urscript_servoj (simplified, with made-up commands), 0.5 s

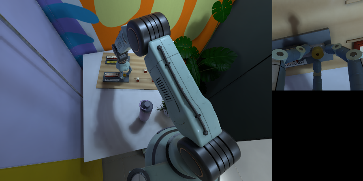R joints -17 57 81 -2 38 166, 550 177 805, -1 0 -100, -83 -55 1, 34, tips 0 -25 147, 21 12 146, -22 12 146. Torso joints 313. Base. Head -12 63. Camera 31 197 1545, 44 -9 -89, -21 -98 0
servoj([-0.3028, 0.9952, 1.4054, -0.0414, 0.6689, 2.8905])
rq_move(195)
set_thumb([0.000, -0.025, 0.147])
set_index([0.021, 0.012, 0.146])
set_middle([-0.022, 0.012, 0.146])
set_torso([0.313])
set_base([0.000, 0.000, 0.0000])
set_head([-0.2107, 1.1019])

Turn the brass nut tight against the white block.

servoj([-0.3048, 0.9926, 1.4033, -0.0493, 0.6768, 1.8174])
rq_move(194)
set_thumb([0.000, -0.026, 0.146])
set_index([0.022, 0.012, 0.146])
set_middle([-0.022, 0.013, 0.147])
set_base([0.000, 0.000, 0.0001])
